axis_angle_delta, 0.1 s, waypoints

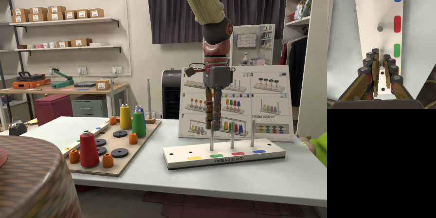R 531 -380 912, 0 0 -100, -95 -32 0, 8. Base. Camera -169 -351 1142, 95 18 -25, 17 -98 -3

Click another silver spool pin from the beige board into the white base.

position: -0.1 0.1 -1.0; rotation: 0.23 -0.10 -0.97 0.9; gripper: 0.0
base: 0.1 -0.1 0.0
